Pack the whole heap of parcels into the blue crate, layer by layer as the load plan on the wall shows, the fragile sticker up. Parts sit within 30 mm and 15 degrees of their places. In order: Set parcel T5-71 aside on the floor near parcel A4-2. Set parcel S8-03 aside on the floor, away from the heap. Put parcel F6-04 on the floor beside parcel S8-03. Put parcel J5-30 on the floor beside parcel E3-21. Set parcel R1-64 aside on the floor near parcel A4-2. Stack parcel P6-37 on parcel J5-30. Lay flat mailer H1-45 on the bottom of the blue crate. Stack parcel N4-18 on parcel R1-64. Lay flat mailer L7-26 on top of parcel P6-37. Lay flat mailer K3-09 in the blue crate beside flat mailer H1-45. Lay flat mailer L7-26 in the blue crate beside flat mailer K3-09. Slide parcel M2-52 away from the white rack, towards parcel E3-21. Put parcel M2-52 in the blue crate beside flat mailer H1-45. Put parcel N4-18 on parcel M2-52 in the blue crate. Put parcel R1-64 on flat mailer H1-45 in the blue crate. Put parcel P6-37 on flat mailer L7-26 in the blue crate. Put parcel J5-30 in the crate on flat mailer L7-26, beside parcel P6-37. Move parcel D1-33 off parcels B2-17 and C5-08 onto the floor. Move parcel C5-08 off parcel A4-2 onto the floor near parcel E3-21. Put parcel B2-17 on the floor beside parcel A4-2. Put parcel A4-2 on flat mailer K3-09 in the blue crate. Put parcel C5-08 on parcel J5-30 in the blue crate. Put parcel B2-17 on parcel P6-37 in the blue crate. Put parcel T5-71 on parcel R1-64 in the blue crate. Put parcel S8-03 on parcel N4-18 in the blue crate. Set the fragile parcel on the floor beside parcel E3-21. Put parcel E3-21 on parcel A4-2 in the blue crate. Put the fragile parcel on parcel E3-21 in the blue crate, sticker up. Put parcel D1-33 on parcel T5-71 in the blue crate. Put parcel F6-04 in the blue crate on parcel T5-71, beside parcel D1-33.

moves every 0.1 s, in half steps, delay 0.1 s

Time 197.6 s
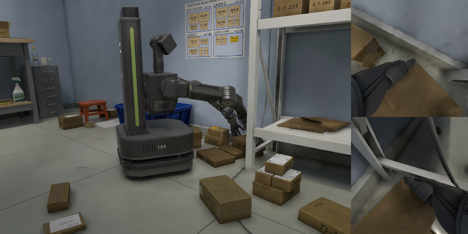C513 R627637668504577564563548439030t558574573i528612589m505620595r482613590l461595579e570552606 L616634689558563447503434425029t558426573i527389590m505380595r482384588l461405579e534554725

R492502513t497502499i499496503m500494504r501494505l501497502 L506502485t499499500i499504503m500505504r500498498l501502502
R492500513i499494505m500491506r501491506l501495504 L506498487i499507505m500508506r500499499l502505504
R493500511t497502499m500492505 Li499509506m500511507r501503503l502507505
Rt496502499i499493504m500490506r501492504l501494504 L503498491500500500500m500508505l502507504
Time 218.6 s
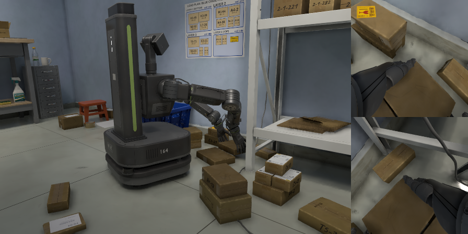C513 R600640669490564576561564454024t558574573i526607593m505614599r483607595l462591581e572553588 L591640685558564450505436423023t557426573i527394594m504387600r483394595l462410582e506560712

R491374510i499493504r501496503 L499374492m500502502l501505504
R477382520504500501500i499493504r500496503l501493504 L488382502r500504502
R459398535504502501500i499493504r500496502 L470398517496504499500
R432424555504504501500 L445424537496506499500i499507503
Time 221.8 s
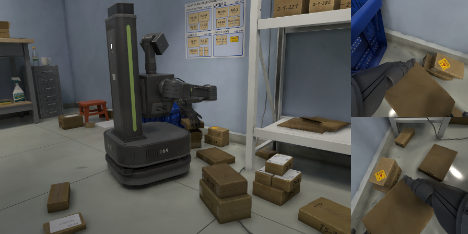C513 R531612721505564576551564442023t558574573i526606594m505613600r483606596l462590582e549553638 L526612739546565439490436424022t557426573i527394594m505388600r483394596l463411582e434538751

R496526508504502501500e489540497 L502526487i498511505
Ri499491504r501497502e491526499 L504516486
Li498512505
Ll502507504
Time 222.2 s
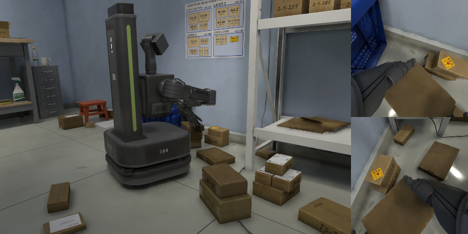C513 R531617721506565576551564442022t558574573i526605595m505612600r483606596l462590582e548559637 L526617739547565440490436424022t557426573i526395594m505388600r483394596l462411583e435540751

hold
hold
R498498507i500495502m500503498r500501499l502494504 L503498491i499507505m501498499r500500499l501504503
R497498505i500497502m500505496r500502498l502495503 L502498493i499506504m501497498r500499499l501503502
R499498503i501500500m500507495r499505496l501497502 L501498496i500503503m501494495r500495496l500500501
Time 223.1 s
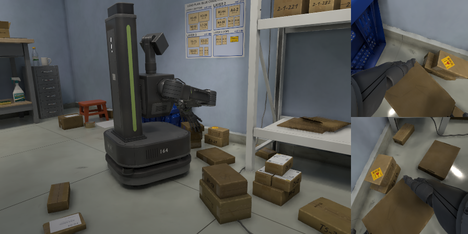C513 R531617720506564577551565443027t558574573i527608592m505619595r482612590l462592582e548559637 L526617739547564438489435425026t557426573i527393593m505380595r482388591l462408581e435540751

R501476497i500504497l499502498 L499476503i500496497l499497497
R501456497l499503497 L500456500i501495496l500497498
R499434498l499503497e513452502 L500434500
R501414497i500501499e515426506 L499412498
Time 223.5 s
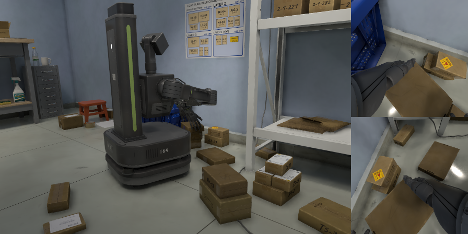C513 R531613720506563577550565443030t558574573i528613589m505621593r482614589l461594579e549558636 L526613739547563438489435425030t557426573i527388590m505379593r482386589l461404578e434540751

R503402497500498500500e519408500 L499402496500498500500i500499499
R511416488501490502500e524422490 L503416484499492503500
R520440477499482504500e537442466 L504440469499482504500
R531466460498470507500e548450448 L510466448498472507500
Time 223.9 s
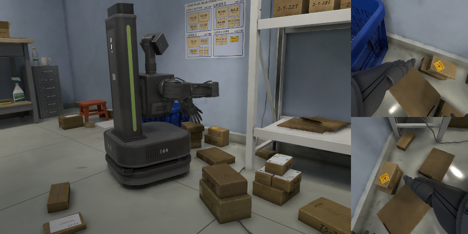C513 R532600719504563578551565444031t558574573i528613588m505621593r482614589l460596578e552546636 L526600738548563439491435425030t557426573i528387588m505379593r482386589l461404578e430537750

R544482447494460508500 L515482432497462509500
R551490439493454511500e557444420 L518490420495454510500
R554496435493450511500e555452412 L519494413495450510500
R554496435493450511500 L521496411493450511500
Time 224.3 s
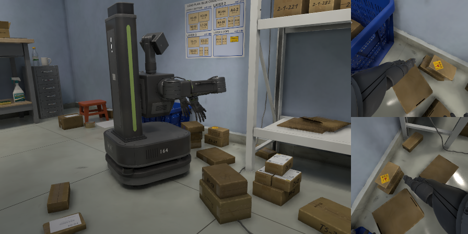C513 R538597711485565575559566454031t558574573i528613588m505621593r482614589l460596578e560539627 L528597729556565448509433426031t557426573i528387588m505379593r482385589l461404578e434534751

R555498437492450509500 L521498411492448509500
R552496440491450510500 L523498410492448509500e600484496
R552496442490448508500 L523498410492448509500e610482488
R549496445490448508500 L523498410491450510500
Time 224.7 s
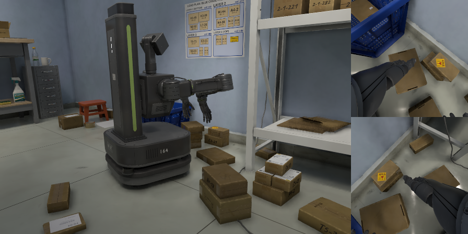C513 R545597702463566565566568468031t558574573i528613588m505621593r482614589l460596578e567535613 L532597715564567462532432434031t557426573i528387588m505379593r482385589l461404578e447533751

R549498445490448508500 L523498412490450508500e614478474
R546498449489448506500 L525498411490450508500e617464465
R544498449489448506500 L527496411489448506500e623452450
R542498450489448504500 L527498411489448506500e618452443
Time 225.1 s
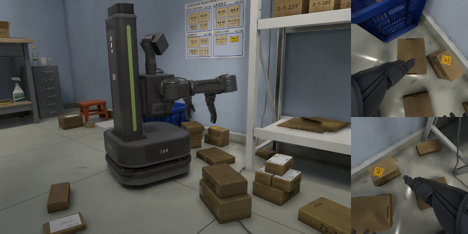C513 R552597693445568549570569482031t558574573i528613588m505621593r482614589l460596578e571535603 L536597702570568477551431449031t557426573i528387588m505379593r482385589l461404578e464529747

R540498451489448504500 L525498411487448506500e611454435
R538498451488448502500 L525498411487450504500e604468431
R535498452486448503500e503496489 L528498413487450504500e592480435
R533498453488448502500e499480498 L528498413488450502500e588480428
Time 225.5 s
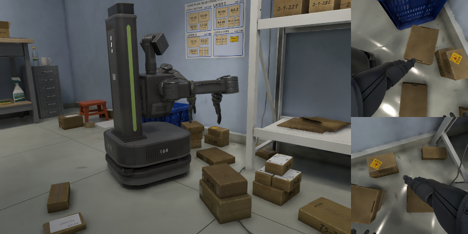C513 R558597685433569527571570498031t558574573i528613588m505621593r482614589l460596578e572536598 L540597689572569492564430469031t557426573i528387588m504379593r482385589l461404578e482522738

R531498454487448500500e497466505 L529498412488450502500e583482426
R529498454487448500500e494456508 L529498412487450500500e576490426
R527498455487448498500e493460511 L530500414487450500500e569502430
R525500454487448498500e494462513 L530500414487450500500e562512433
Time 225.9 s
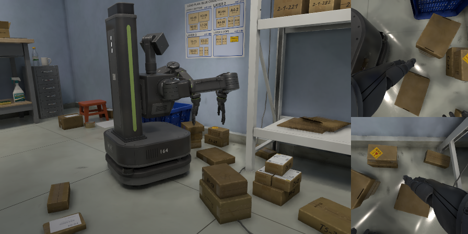C513 R563597677428570503570571512031t558574573i528613588m505621593r482614589l460596578e572532598 L545597676571570507570429492031t557426573i528387588m504379593r482385589l461404578e495519727

R523500454488450496500e492462513 L530500414487450498500e557516432
R518502454488450496500e491464511 L529504416487450498500e554518433
R517508456490452495500e494476508 L528510419486452496500
R513534462490460495500 L524536433489462497500
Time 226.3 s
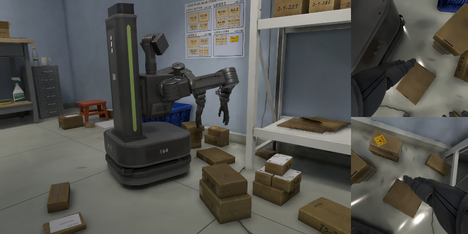C513 R566597669432570480566571526031t558574573i528613588m505621593r482614589l460596578e571526600 L549597664567571522569429516031t557426573i528387588m504379593r482385589l461404578e505521716

R509564472492470496500 L517564450492472496500
R504600482 L511600471495484497500e528580471
R501626491 L504624486497492499500
R499638496 L500638494
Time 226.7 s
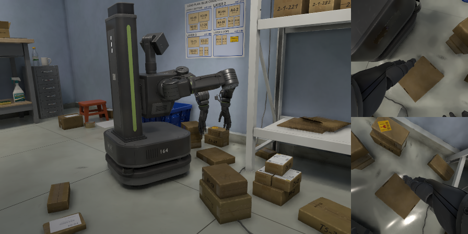C513 R568607664437570467562571533031t558574573i528613588m505621593r482614589l460596578e571528601 L552607656564571529565430529031t557426573i528387588m504379593r482385589l461404578e511527708

R497636499 L497636499e505614490
R497614499 L497614499e500598494
R498584501 L496586501e496580495
R499550498 L496552501e497546497
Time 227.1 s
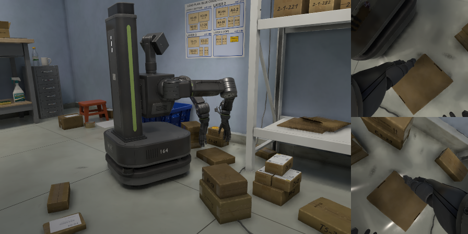C513 R568627664437570466561571533031t558574573i528613588m505621593r482614589l460596578e570540605 L552627656564571529565430530031t557426573i528387588m504379593r482385589l461404578e513543706

R500524500
R500508500 L500508500
hold
hold
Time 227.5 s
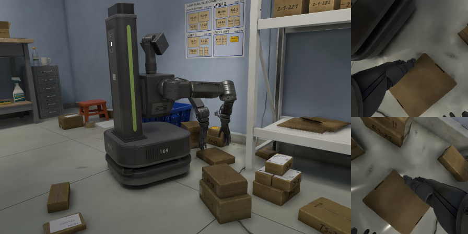C513 R568632664437570466562571534031t558574573i528613588m505621593r482614589l460596578e570545607 L552632656564571529564430530031t557426573i528387588m504379593r482385589l461404578e512549706

hold
R500526500 L500526500e494536500
R500554500499498498500 L500554500e489562497
R499568498 L498568501
R499566498 L498566501e487566492
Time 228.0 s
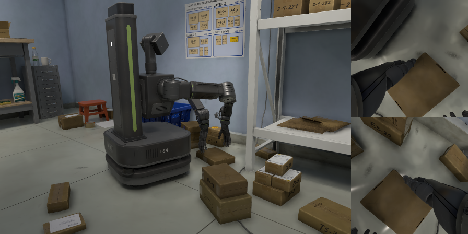C513 R568636664438571466562571534031t558574573i528613588m505621593r482614589l460596578e569547608 L552636656564571529565430530031t557426573i528387588m504379593r482385589l461404578e512553706

R499564498 L498564501e484566491
R499564498 L500564500e484564489
R499554498 L500554500e484554491
R498540501502500499500i500497502m500496504r501496504l501498502 L500540500i500503502m500504504r500503502e487542492
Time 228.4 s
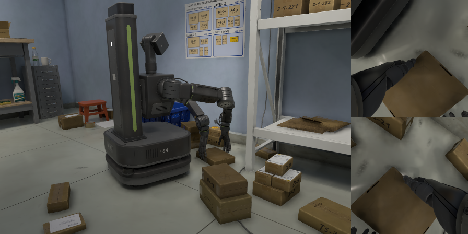C513 R568647664438571466562571534031t558574573i528613588m505621593r482614589l460596578e567554610 L552647656564571529565430530031t557426573i528387588m504379593r482385589l461404578e510563704

R495522497i500499501m500497503r500498502l500499501 L503522503i499504503r500504503l500502501e491526497
R490510495t499501500i499497502m500495504r501496503l501498502 L508510506i499505504m500506505r501505504l501504503
R487504494t498502499i499494504m500494505r501494504l501497503 L511504507i499506505m500506504r501507505l500502501
R487500494i499492506m500490507r501491506l502495504 L513500506m500505503l501504503
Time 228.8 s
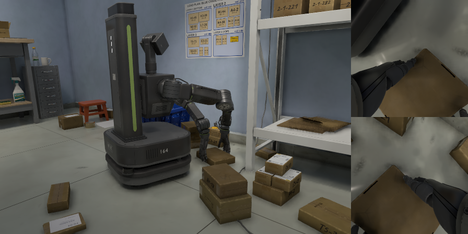C513 R567651663438571466562571534027t557574573i527611590m505617597r482610592l461594579e566558611 L553651656564571529565430529026t557426573i527391592m504384598r482390593l461406580e508568703

R490500495i499491506m500489506r501489507l502495503 Li500501501m500499499r500500501l500501500
Rt498501500i499490506m500492505l501496502 L510498505t499499500i500503502m500501500r500501501l500501501
Rt498501500i499492505m500492504l501495503 Lt498499499i499506504m500504503r500505503l501503502
Rt502498501i500499501m500500499r500500499l500498501 Li499511507m500509506r501509505l502506505
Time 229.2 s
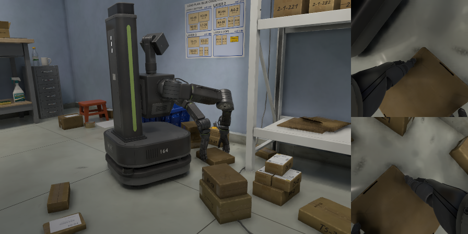C513 R567651663439572467563570535020t555576572i527606594m505612601r483605596l462590582e566557610 L553651656563572528566431530027t557426573i527389591m504383597r482389593l461405578e508568703

Ri500499501m500500499r500500499 Lt499499499m500510506r501510506l502507505
Lt496497499i499511506m500510506
Ri499495503m500498502r500497502l501496503 Li499508505m500510505r501509505l501506504
Ri499493504m500497503r500496503l501494504 Li499508505m500509505
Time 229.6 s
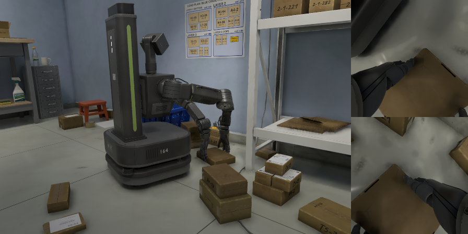C513 R567651663439572467563569535025t557574573i527610592m505615598r483608593l462593580e566557610 L553651656563572528566431530020t554423572i527394594m505388600r483394595l462409581e508568703

R491498497i499492505m500495504r500495504l501493505 L508496506t505504501i500502501m500499500r500501500l500502501
R491490497i500491506l501492505 L508488506m500499500l500502501
R491476497i500490506m500494504r501494504l501492505 L508474506i499502501
R491454497i500490506r501494504l502492505 L508450506i499505503r500503502l501505503
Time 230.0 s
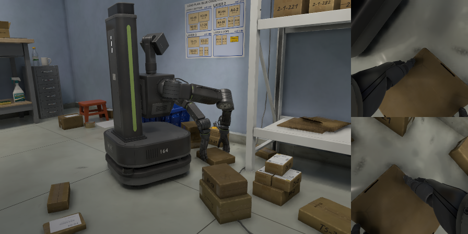C513 R567650663439572466563569535024t557574573i526608593m504614599r483607595l462591581e567557610 L553650656563572528566431529024t557426572i527391592m505385599r483392594l462407580e508568703

R491430497m501495503l502492505 L508426506i499506504m500503502r500504503l501506504
R491408497i499491505 L509406508i499507505m500504502l502507505
R491394497i499491505 L510392505i499508506m500505502r501505504l502508505
R490388495i499491505m500496502l501493504 L510386505i499509506m501506503r501506504l502509505e515418518
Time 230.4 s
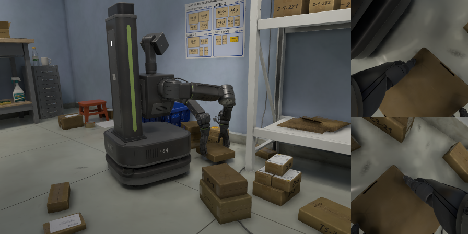C513 R567640663440572467563569535022t557574573i527606594m505612601r483605596l462590583e569550608 L553640656563572528566431529026t558427572i526391592m504385598r482392594l462407580e509563706

R490386495l501492504 L511384507i499510506r501506504l502509505e515408514
R490384495i499491505 L511380507i499511506r501506504l502509505e514396510
R488378496 L511376507m500505503r501506504l502509505e511384507
R488374496i499490505l502492504 L511370507i499511506m500505503r501507504l502510506
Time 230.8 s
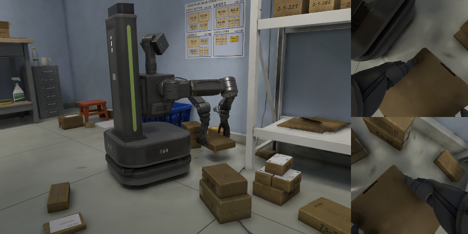C513 R567622663440573467563569536022t557574573i526606594m505612600r483605596l462589583e571539603 L553623656563572527566431529024t558427572i527393593m505387599r483393595l462409581e511550709

R488372496m500497501 L511368507i499511506m500505503e499372498
R488370496e496426480 L511368507i499512506m500505503l502510506e492368494
R488370496i499490506e489416487 L511368507i499512506m500505503e486372490
R484378503i499489506r501495502l502491504e483418499 L508374516l502510505e477382495
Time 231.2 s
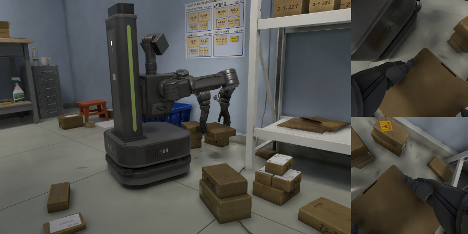C513 R567603663440573467564568536022t557574573i526606594m505612600r483606596l462590582e571528599 L553603656563573527566431529023t558427572i527394594m505388600r483395596l462410583e511532710

R480386515496500506500e475422515 L505382528503494495500i499511506e468396505
R475402538496498506500m500497502e471434539 L499398549503492495500e457416523
R469418557496496506500l502491505e464444563 L495414567503490495500i498511506
R468438561497496503500i498488506e465460566 L494436570503490495500i498512507e452448539
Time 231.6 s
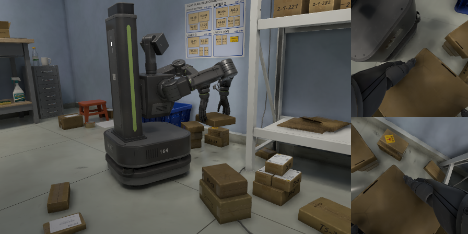C513 R567586667440573466563569536022t557574573i527606594m505612600r483605595l462590582e568516600 L552586660563573528566431530022t558427572i527394594m505389600r483395596l462411583e506515710

R469456553497496503500l502490505e472476556 L497454560503490495500m500503502e458452527
R475474534i498487507m500496503r500495503e483490537 L502472544r500505502l503510505e470462512
L505484528
Rl502490506
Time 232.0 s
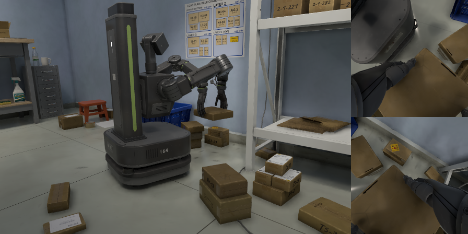C513 R564579675442573464562568538022t557574573i526606594m505612600r483605595l462589582e563510609 L550579667562573530565431532022t558427572i526394594m505389600r483395596l462411583e500508716

Ri499487507r501495503 Li498513506
Ri499486507
Lm500503502
Rl502489505
Rm500497502r501496503 Li498513506 B500503501
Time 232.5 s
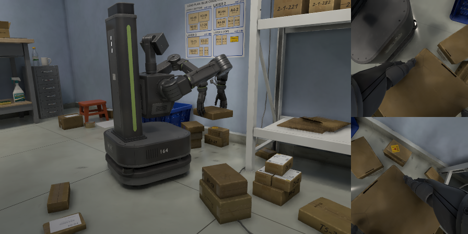C513 R564578676442573464562568538022t557574573i526606594m505612601r483605596l462590583e563510610 L550579668562573530565431532022t558427572i526395594m505389601r483395596l462411583e499506716

Lr501504503 B500510503
Ri498486506 Ll502511505 B500519506
Rm500497501 Lm500502501 B500528509
Ri499486506 Li499514507 B500536512
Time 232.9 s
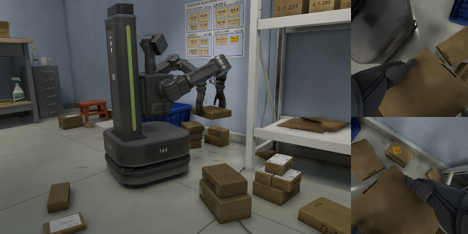C513 R562578680442573464562568539022t557574573i526605594m505612601r483605596l462589583e561510614 L548579672561573531565431533022t558427572i526395594m505389601r483395596l462411583e496506720

Ri499486507 B501543515
Rl503489505 Ll503511505 B501550517
B500556519
Li498514507 B500562520
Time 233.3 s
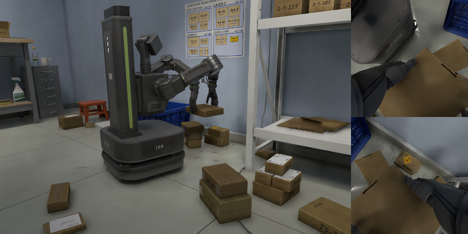C513 R551578699444573461560568541021t557574573i526605594m505611600r483605596l462589583e552510634 L537579691560573533564431535022t558427572i527395594m505389601r483395596l462411583e483506736

Ri498485507m500498501r500496502 Lr500504502 B500566522
B500569523
B499572524
Lm500501501 B499573524
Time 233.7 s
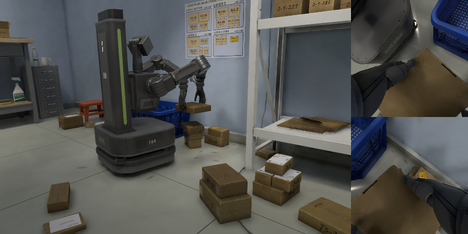C513 R531578728446573458558568545021t557574573i526605594m505611600r483605596l463589583e537510663 L518579719558573537561431539022t558427572i526395594m505389601r483395596l462411583e462506761

Rm500499501 Lr501503502 B500574525
B500573524
Li498515507 B500571524
Rr501497502l502490505 Ll503511506 B500568523
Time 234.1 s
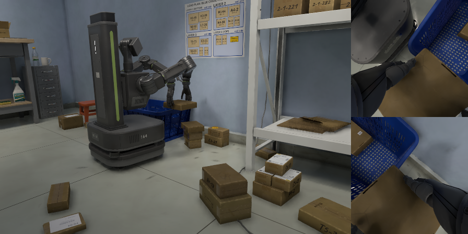C513 R507578760449573454554568549022t557574573i526605594m505612600r483605596l463589583e518510695 L494579749555573541558431543022t558427572i526395594m505388601r483395596l462411583e435506787

B500565522
B500560520
Rr500497501 B500554518
Ri498484508 Lm501502500 B500548516
